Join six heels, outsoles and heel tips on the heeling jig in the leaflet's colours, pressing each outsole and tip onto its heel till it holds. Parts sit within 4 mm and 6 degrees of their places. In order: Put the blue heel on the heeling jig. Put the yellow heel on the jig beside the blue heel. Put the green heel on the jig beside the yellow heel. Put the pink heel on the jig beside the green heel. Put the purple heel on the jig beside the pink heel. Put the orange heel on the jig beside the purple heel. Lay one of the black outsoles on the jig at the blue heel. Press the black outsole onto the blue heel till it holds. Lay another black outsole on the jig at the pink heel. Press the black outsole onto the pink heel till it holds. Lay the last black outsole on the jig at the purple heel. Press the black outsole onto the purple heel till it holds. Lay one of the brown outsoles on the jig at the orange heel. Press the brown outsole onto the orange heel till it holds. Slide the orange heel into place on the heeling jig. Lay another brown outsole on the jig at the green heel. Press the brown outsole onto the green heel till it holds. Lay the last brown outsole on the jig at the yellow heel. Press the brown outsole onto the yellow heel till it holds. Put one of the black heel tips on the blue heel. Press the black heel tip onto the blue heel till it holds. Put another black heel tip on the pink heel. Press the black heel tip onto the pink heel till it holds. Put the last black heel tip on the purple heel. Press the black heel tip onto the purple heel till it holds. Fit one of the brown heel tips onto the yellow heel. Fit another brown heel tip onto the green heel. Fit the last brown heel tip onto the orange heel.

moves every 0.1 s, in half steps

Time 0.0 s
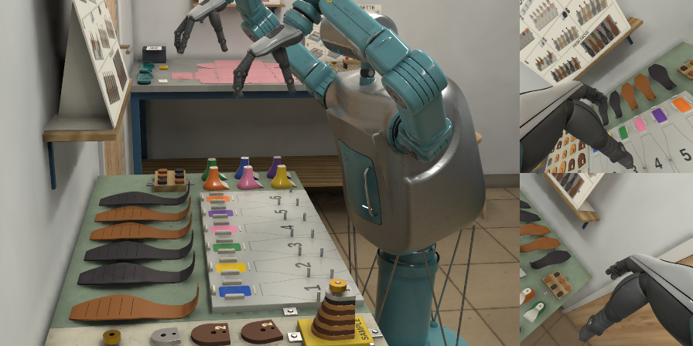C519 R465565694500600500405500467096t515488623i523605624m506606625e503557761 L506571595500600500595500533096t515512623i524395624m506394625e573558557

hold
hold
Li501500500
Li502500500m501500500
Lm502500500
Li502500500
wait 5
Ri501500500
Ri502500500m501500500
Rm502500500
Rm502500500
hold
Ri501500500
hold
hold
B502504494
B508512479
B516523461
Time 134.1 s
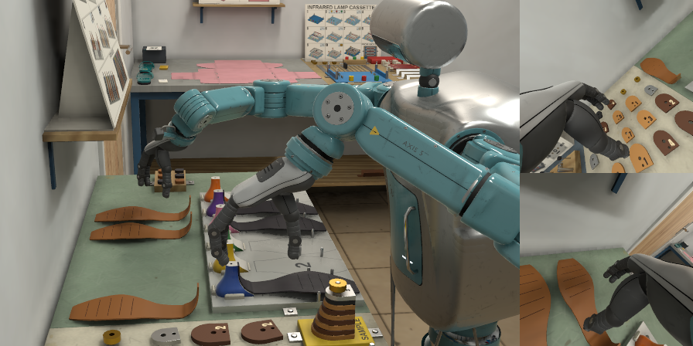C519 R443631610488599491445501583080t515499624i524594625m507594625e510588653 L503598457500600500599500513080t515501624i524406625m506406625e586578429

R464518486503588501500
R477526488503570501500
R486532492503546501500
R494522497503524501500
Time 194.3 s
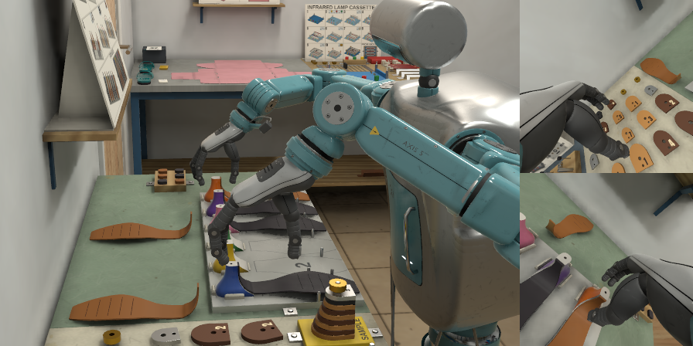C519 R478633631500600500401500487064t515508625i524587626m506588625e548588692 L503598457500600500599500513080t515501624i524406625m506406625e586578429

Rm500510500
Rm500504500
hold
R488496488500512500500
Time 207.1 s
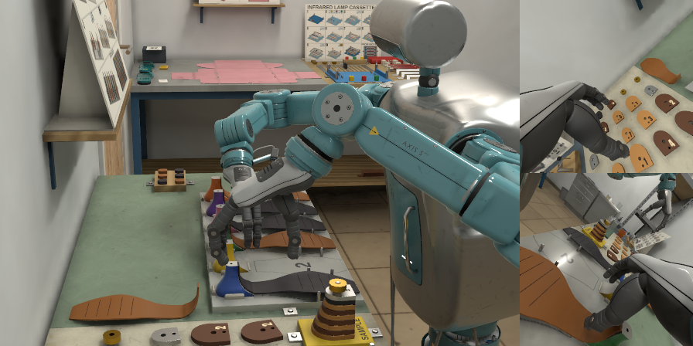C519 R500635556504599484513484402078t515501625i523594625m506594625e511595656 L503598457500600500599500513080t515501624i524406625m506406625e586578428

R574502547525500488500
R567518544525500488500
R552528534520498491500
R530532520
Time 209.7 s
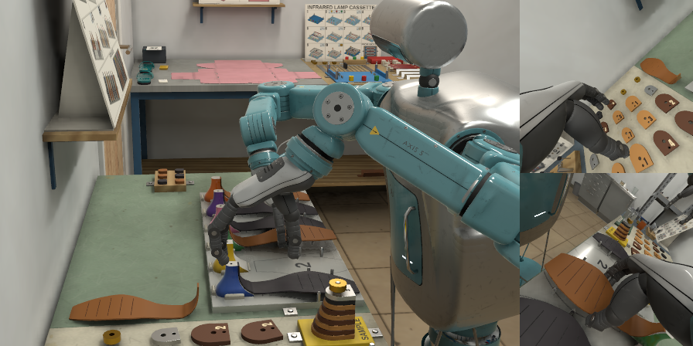C519 R515639566513599502513500401068t515504624i524590625m506584625e513591660 L503598457500600500599500513080t515501624i524406625m506406625e586578429

hold
R500504500
R497510499
R497514499
R500512500
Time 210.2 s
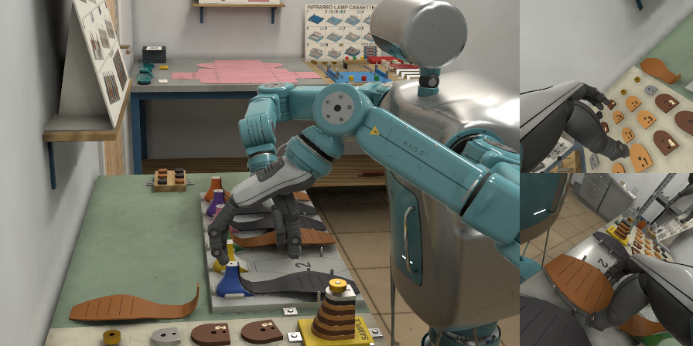C519 R515641566513599502513500401068t515504624i524590625m506584625e513592660 L503598457500600500599500513080t515501624i524406625m506406625e586578428

R500508500
hold
hold
hold
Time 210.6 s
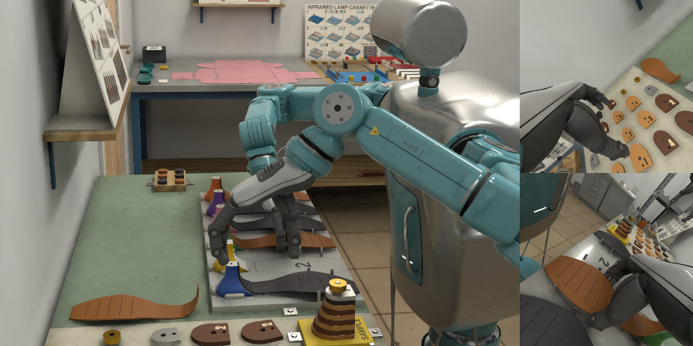C519 R515642566513599502513500401068t515504624i524590625m506584625e513593660 L503598457500600500599500513080t515501624i524406625m506406625e586578428

Rt500503500i500498500m500499500 L479514519501482502500
Rt499500500i499500500m500500501 L456530540504462502500
R498500501t500499500i500501500m500501500 L436544558505446501500
Rt500498500i500502500m500502500 L425552567505436501500
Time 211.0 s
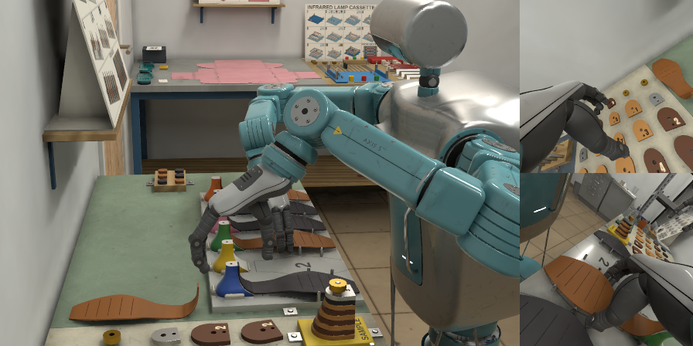C519 R515642566513599502513500401070t515503624i524591625m506585626e513593660 L493605466499600503591500542080t515501624i524406625m506406625e575576431

Rt500498500i500502500m500503499 L419558572505432504500
R500498500t500497500i500503500m500503500 L419560572504430507500e368492568
R500480500t500497500i500503500m500509500 L421560571504430507500
R500460500i500502500 L421560571504432507500
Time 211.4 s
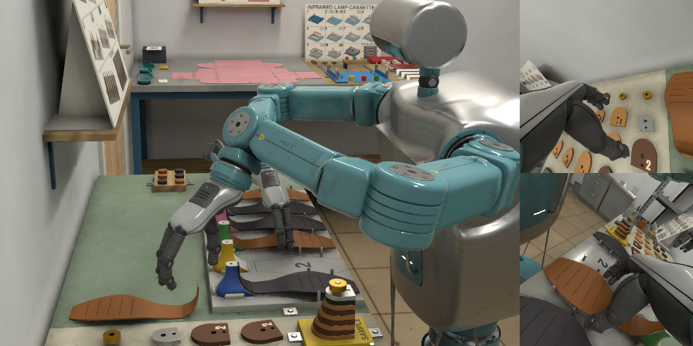C519 R515639566512599502513501401078t515500624i524594625m506591626e513592660 L475617481494600504559500581080t515501624i524406625m506406625e547575444

R500440500e497464499 L421560571502430508500
R499430503502502499500e499458503 L421558571502428508500e399510628
R493430516500508500500e508460514 L428550567501432506500e419498635
R488434528500514500500 L433540560500438507500e435502639
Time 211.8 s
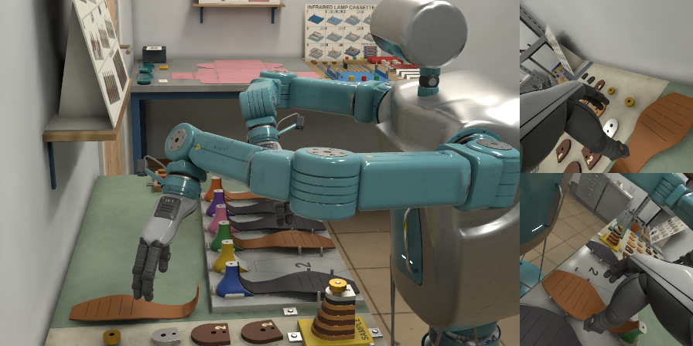C519 R514625568512599502509501400081t515499624i524595625m506595625e513584661 L459629496489599501512501599080t515501624i524406625m506406625e526578470

R481442546501526502500 L444536551500448507500e453518627
R466454573504542502500 L462540534501464506500
R457462597504554502500 L481536518500480504500
R453466606503558505500 L492516507
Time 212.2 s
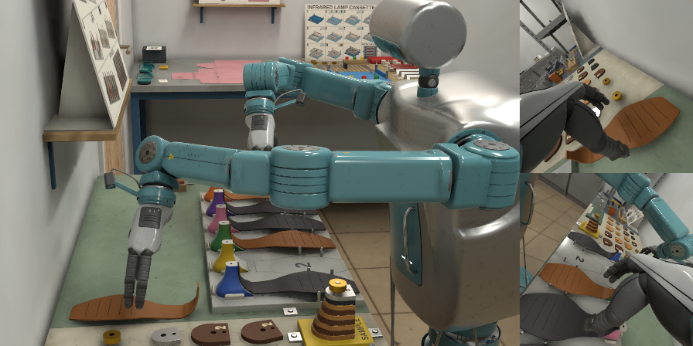C519 R506615585511599500477502403081t515499624i524595625m506595625e523579674 L452637502486599497489501599080t515501624i524406625m506406625e519582491

R452470609503560505500 L498504501
R451470607505560504500
R451470607505560504500
R451470607505560504500e563494537
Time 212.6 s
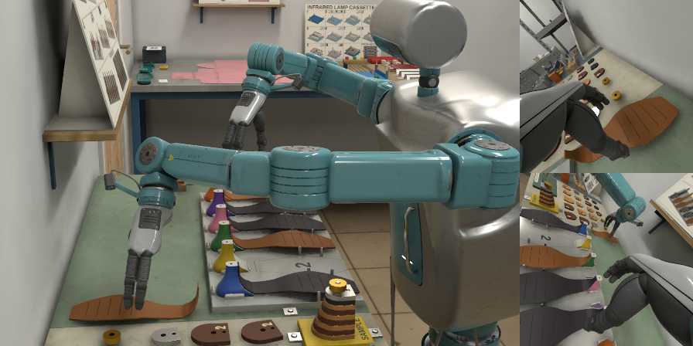C519 R496609608507600498437503423081t515499624i524595625m506595625e540579688 L452637502485599497489501599080t515501624i524406625m506406625e518583492

R452470609505560504500e560492532
R451470607505560504500e548498523
R451470607505560504500
R451470607505560504500
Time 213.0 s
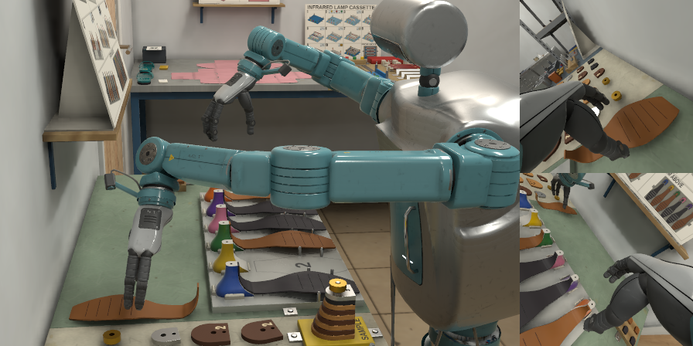C519 R485602631503600498409502458081t515499624i524595625m506595625e551578693 L452637502485599497489501599080t515501624i524406625m506406625e519583492

R455472598505556504500
R462478582505548504500
R473484557505534504500
R486492527
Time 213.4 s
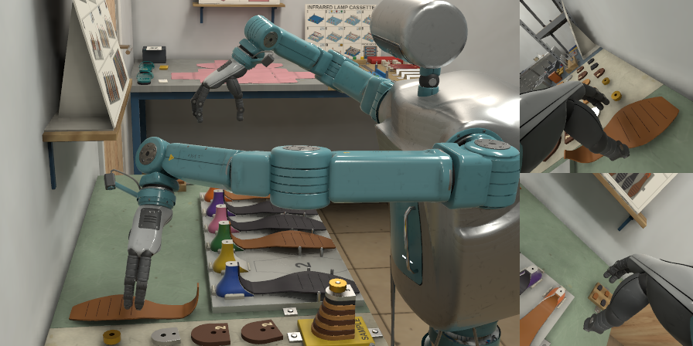C519 R478598646500600499401500487081t515499624i524595625m506595625e553578694 L452637502485599497489501599080t515501624i524406625m506406625e519583492

R496498505501504502500
R499500498
hold
L498506501
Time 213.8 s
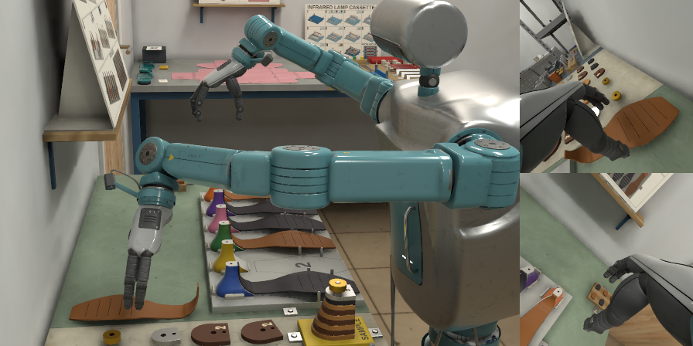C519 R478598647500600500401500488081t515499624i524595625m506595625e553578694 L452637502485599497489501599080t515501624i524406625m506406625e519583492

L497516502
L495528503500502500500
L496534505
L498534504
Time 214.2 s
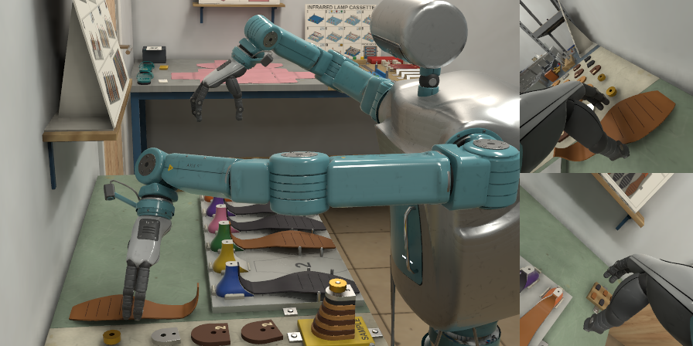C519 R478598646500600500401500488081t515499624i524595625m506595625e553578694 L451643503485599498490501599080t515501624i524406625m506406625e518586493

L498528501
L500520500
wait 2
L500502500
hold
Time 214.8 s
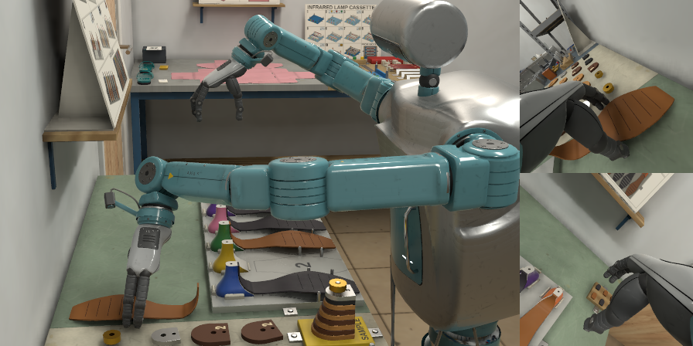C519 R478598646500600500401500488081t515499624i524595625m506595625e553578694 L451646503485599497490501599080t515501624i524406625m507406625e518588494

hold
L500498500
hold
L499498498501500502500
hold
L500498500
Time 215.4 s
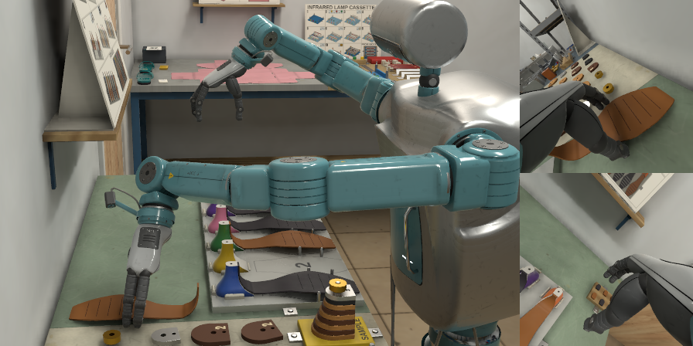C519 R478598646500600500401500487081t515499624i524595625m506595625e553578694 L451645503484599498490501600080t515501624i524406625m507406625e518588493

hold
Lt500494500i500505500m500505500
hold
Li500505500m500505500
Lt500495500i499500500m500505500
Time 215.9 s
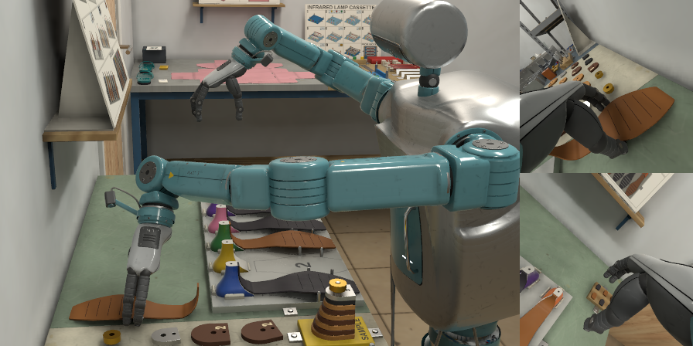C519 R478598646500600500401500488081t515499624i524595625m506595625e553578694 L451645503484599498490501600071t515496624i524410625m506410625e518588493

Lt499500500m500505500
Lm500505500
Lt500498500i500501500m500501500
Lt501492500i500503500
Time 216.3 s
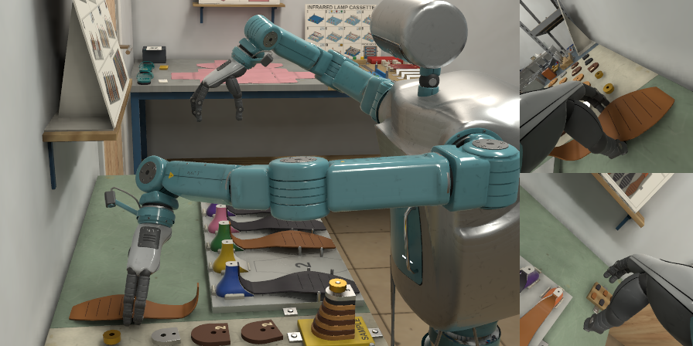C519 R478598646500600500401500488081t515499624i524595625m506595625e553578694 L451645503484599498490501599070t515496624i523409625m506414625e518588493

Lt501490500m500501499
Li500503500m500503499
L500492500i500505500m500504499
L500472500m500505500
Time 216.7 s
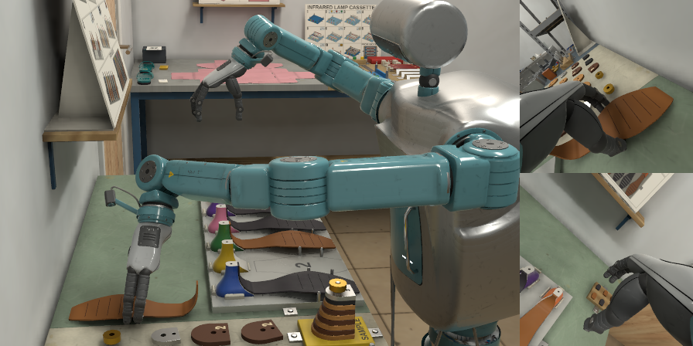C519 R478598646500600500401500488081t515499624i524595625m506595625e553578694 L451644503485599498490501599066t515493624i524410625m506414625e518588493

L504450500500508500500m500504500
L514436504500526500500
L525438507500546500500e518450427
L534456510499562498500e527456415
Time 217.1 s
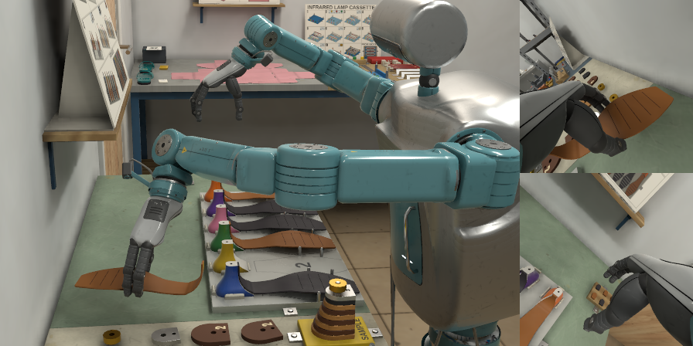C519 R478598646500600500401500487081t515499624i524595625m506595625e553578694 L455632504484599501514501599065t515493624i524411625m506415625e520580484

L542474513499572498500e534470411
L543482514501574497500e539482415
L545482518502574499500e543482422
L551484524502576499500t500493500i500504500m500504500e546486427
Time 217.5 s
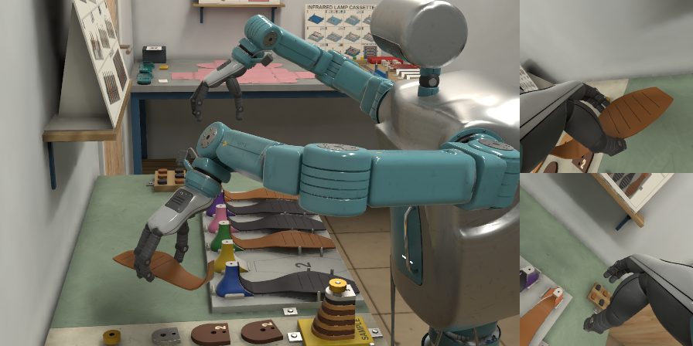C519 R478598646500600500401500487081t515499624i524595625m506595625e553578694 L464628508487599509564502577064t515492624i524411625m506415625e528575466

L558486529501576497500e547490433
L569488539501574497500e545494442
L578490550500574500500e541498451
L588492560500574500500e538500457
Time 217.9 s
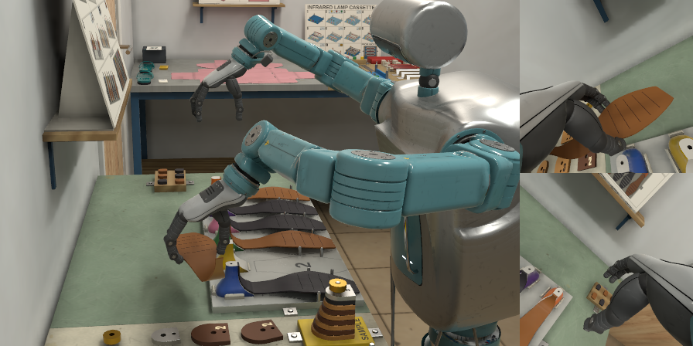C519 R478598646500600500401500487081t515499624i524595625m506595625e553578694 L480625517494599513595502532063t515492624i524412625m506416625e538573453

L591492565501576497500e532498467
L590496563501576497500e528500472
L583500558501574497500e522504478
L570508549501574497500e518508483
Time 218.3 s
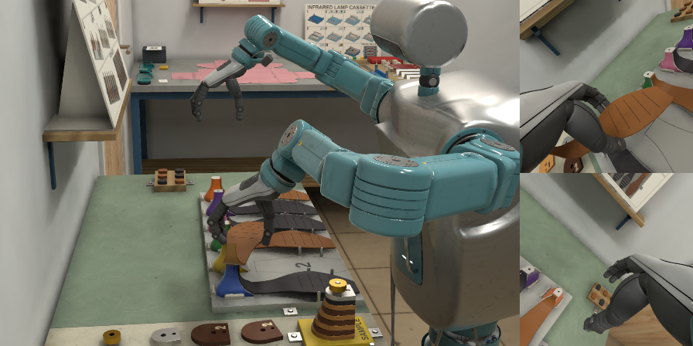C519 R478598646500600500401500487081t515499624i524595625m506595625e553578694 L499625530502599514597501477062t515491624i524412625m506416625e544573448

L559512542502576499500e515510486
L552516537502576499500
L547520533502574499500
L543522530501574497500
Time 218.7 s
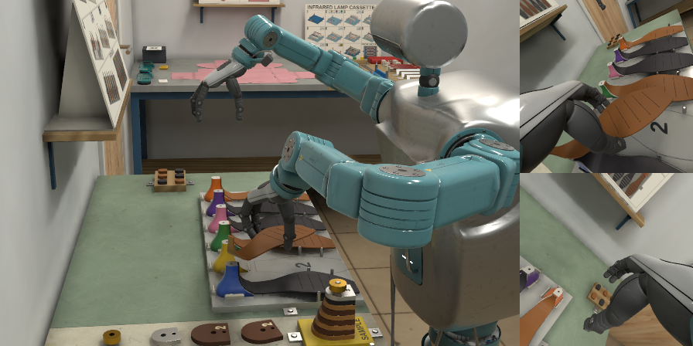C519 R478598646500600500401500488081t515499624i524595625m506595625e553578694 L510628537509599511571501429062t515491624i524412625m506416625e546576445

L539522528499576498500t500493500i500504501m500504500
L539522528500576500500
L536520526500570500500
L531518521500558500500
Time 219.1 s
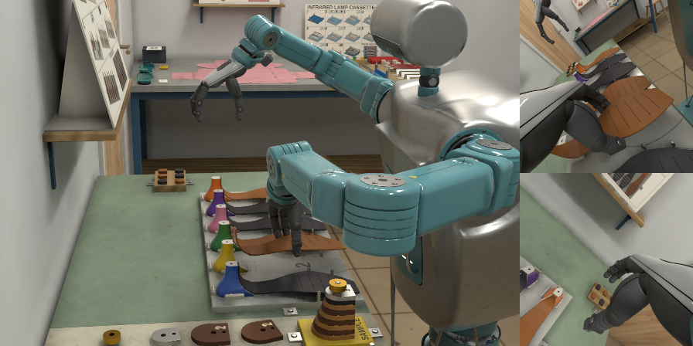C519 R478598646500600500401500488081t515499624i524595625m506595625e553578694 L518633542513599504526500403061t515491624i524413626m507416626e541580449

L522512515500542500500e478512522
L511506507502520499500e490502510
Le498500504
L499500498500500500500
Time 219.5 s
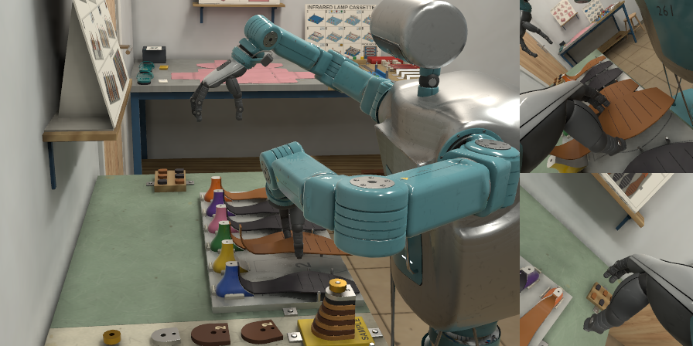C519 R478598646500600500401500487081t515499624i524595625m506595625e553578694 L521634544514599503512501401063t515492624i524413626m507416626e539581451

hold
hold
hold
L496508500
L490516499502500499500
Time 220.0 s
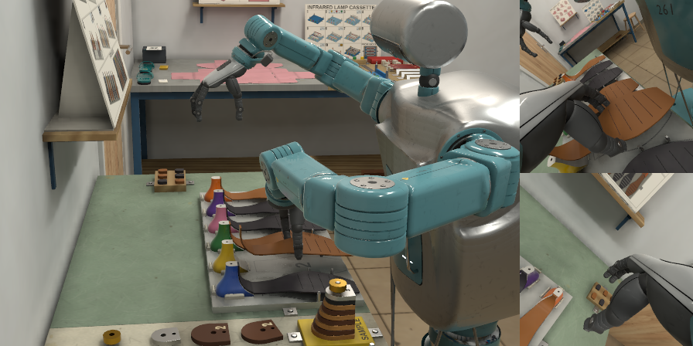C519 R478598646500600500401500487081t515499624i524595625m506595625e553578694 L520634544514599503512501401065t515494624i524412626m507415626e539582451

L487524498
L489526497502500499500
L495522499
L498516501502500499500
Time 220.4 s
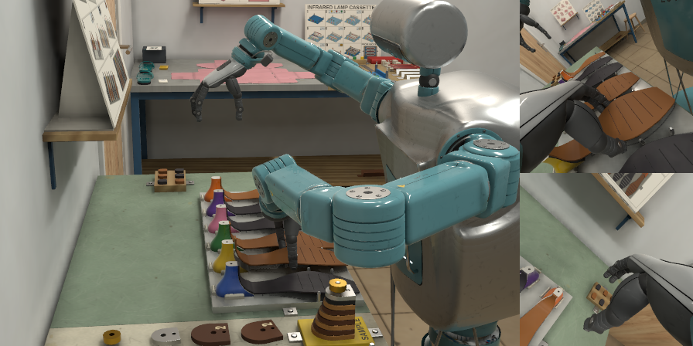C519 R478598646500600500401500488081t515499624i524595625m506595625e553578694 L518639543515599504512502401066t515494624i524411626m507415626e538585451

L498512501
L498508501
L500504500t502489500i499505500m500504499
hold
hold
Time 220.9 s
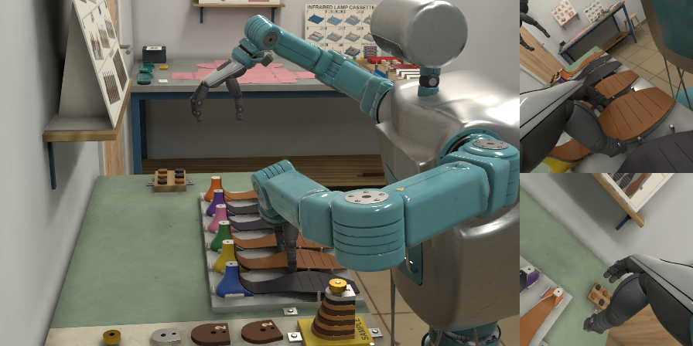C519 R478598646500600500401500488081t515499624i524595625m506595625e553578694 L518641543515599504512503401066t515494624i524411626m507415625e538587451

L500500500
L500498500
L498498501500502500500
L497500499501502497500
hold
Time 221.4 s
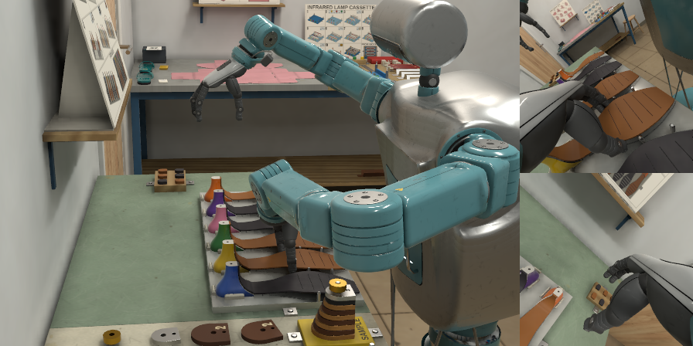C519 R478598646500600500401500488081t515499624i524595625m506595625e553578694 L518641543516599505511503401066t516494624i524411626m507415625e538587452

L498502501500500500500
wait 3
Lt500495500i500503500m500502500
Lt499500500i500501500m500501500
Lt500501500i500499500m500499500
Lt500501500i500498500m500498500
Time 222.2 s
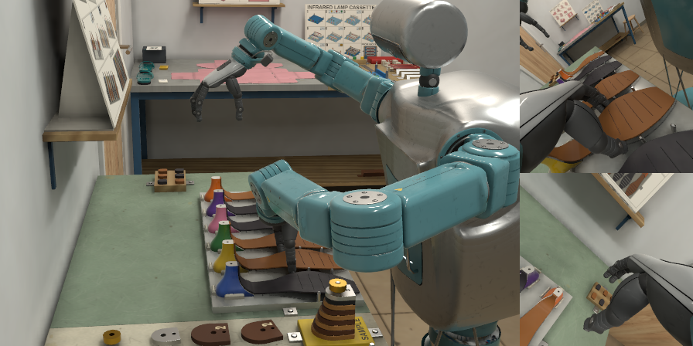C519 R478598646500600500401500488081t515499624i524595625m506595625e553578694 L517641544516599504511503401069t516496624i524410626m507414625e538587452

Lt500502500i500497500m500497500
Lt500503500i500497500m500497500
Lt500504500i500497500m500496500
Li500499500m500495500
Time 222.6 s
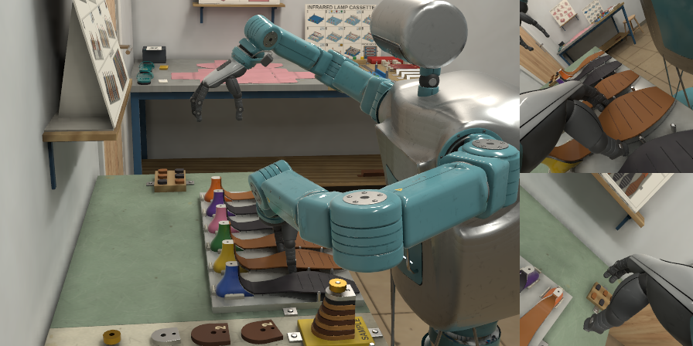C519 R478598646500600500401500488081t515499624i524595625m506595625e553578694 L517641544516599504511503401076t516499624i524406626m507410625e538587452

hold
Li500501500m500497500
L500492500
L500476500
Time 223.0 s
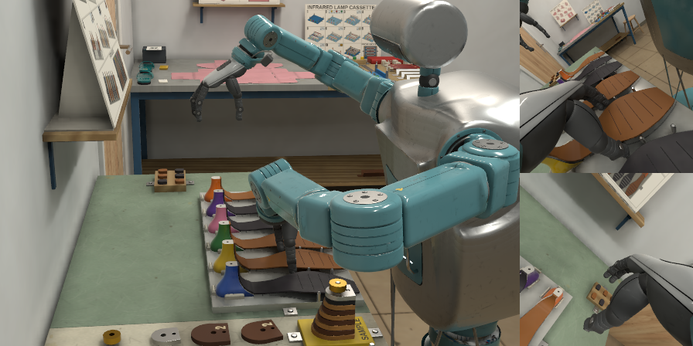C519 R478598646500600500401500488081t515499624i524595625m506595625e553578694 L517640544516599504511503401078t516500624i524407626m507407625e538587452

L482466506503500505500t500499500
L454466520512498512500
L429474532518496519500e485500518
L415484538520496523500
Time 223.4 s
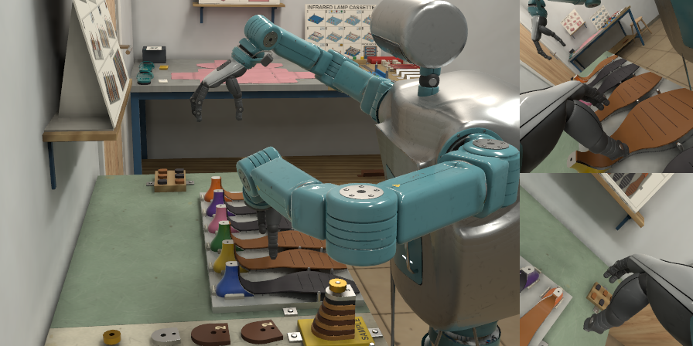C519 R478598646500600500401500488081t515499624i524595625m506595625e553578694 L506634549506599513512513402078t516500624i524407626m507407625e536586454

L426500532517496520500
L450522518510496513500
L475534508506498506500
L492530502
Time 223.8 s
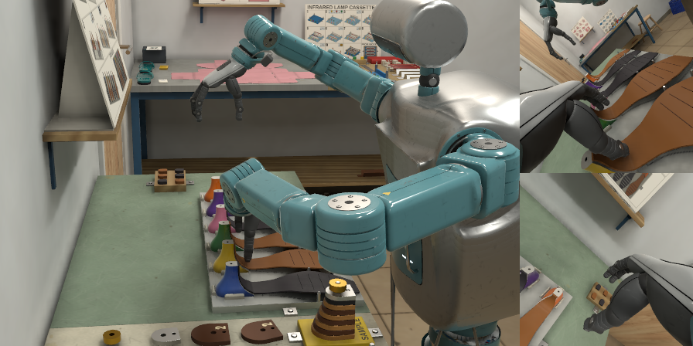C519 R478598646500600500401500487081t515499624i524595625m506595625e553578694 L496638553498598521513521403078t516500624i524407626m507407625e534591457

L497524499
L499526498t499500500
L499528498
hold
